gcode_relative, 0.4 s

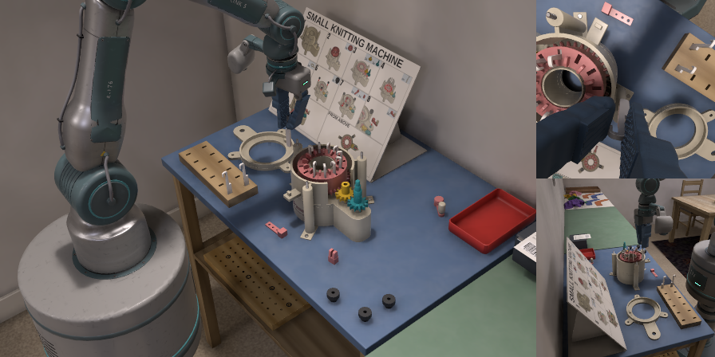R 479 -13 223, 0 2 -100, -20 98 2, 11. Base. Camera -309 -1098 1160, 43 64 -63, 79 -61 -8

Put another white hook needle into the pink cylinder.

G91 G1 X7.2 Y-32.4 Z-13.8 A0.0 B0.0 C13.1 S0.0
